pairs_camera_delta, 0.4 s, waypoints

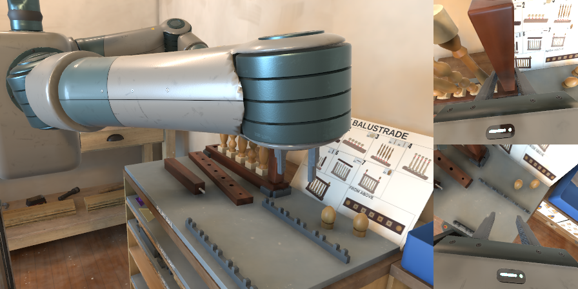R 180 60 755, 12 86 49, 82 20 -54, 60. L 194 14 1072, 65 51 56, 50 27 -83, 51. Base. Camera 497, 3 -95 -30

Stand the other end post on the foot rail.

R: position x=+0 y=+0 z=+0 | L: position x=-41 y=-11 z=-23 rotation rx=+0.6 ry=+0.4 rz=+2.1 | base forward=+0 left=+0 turn_left=+0.0
